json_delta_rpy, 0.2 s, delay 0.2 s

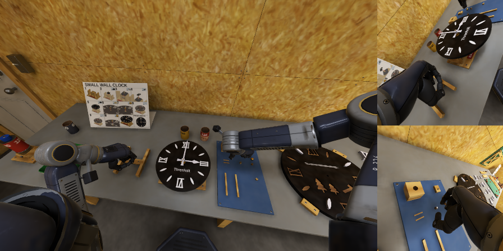R 485 -173 89, 1 -1 -100, 66 -75 1, 13, tips 18 27 107, 18 66 108, 7 44 74, -10 40 66, -21 39 60. L 331 302 144, 0 0 -100, -82 57 0, 0, tips 17 -40 106, 20 -51 108, 7 -44 68, -10 -41 60, -22 -40 55. Base. Camera 114 12 634, 70 10 -70, 15 -99 0

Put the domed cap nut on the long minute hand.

{"right": {"position": {"x": 11.6, "y": -33.3, "z": -14.9}, "rotation": {"roll": 0.1, "pitch": -0.2, "yaw": 1.8}}, "left": {"grip": 0.01}}
